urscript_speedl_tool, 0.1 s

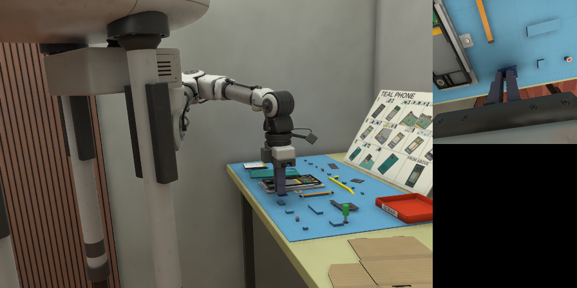R 149 308 859, 0 100 0, 16 0 -99, 8. Base. Camera 346, -1 20 98, 100 6 0

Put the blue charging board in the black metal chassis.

speedl(in_tool([0.012, -0.252, -0.008, 0.00, 0.00, 0.00]), a=5)
rq_move(240)
set_base([0.000, 0.000, 0.00])
